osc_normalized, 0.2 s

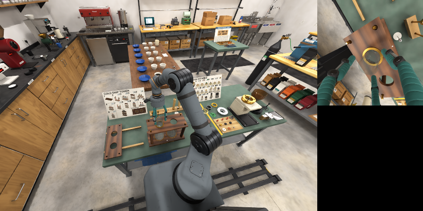R 483 38 280, -29 0 -96, 92 26 -28, 84. Base. Camera 18 150 952, 66 -16 -73, -23 -97 0

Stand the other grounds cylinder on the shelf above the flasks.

[0.030, -0.002, 0.148, 0.000, 0.000, 0.000, -0.31, 0.000, 0.000, 0.000]
